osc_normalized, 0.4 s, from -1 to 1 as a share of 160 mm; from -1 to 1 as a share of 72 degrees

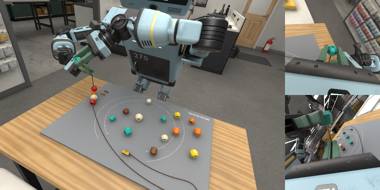R 492 -119 161, 29 96 1, 74 -22 -64, 4. L 537 -130 223, 56 -58 -60, -55 -79 25, 29. Base. Camera 961 307 475, -78 -29 -56, -42 90 11

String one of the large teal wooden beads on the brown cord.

[0.000, 0.000, 0.000, 0.000, 0.000, 0.000, 1.00, -0.010, 0.005, -0.012, 0.000, 0.000, 0.000, 1.00, 0.000, 0.000, 0.000]
